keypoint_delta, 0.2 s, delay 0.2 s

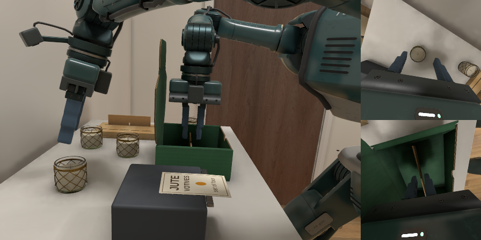R 35 174 581, -1 100 0, 100 1 -1, 19. L -185 135 442, -26 96 -6, -24 0 97, 68. Base. Camera 243, 1 24 97, 100 -5 0

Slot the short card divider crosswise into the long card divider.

R519456565491500487509501514 L500500500 B500500500
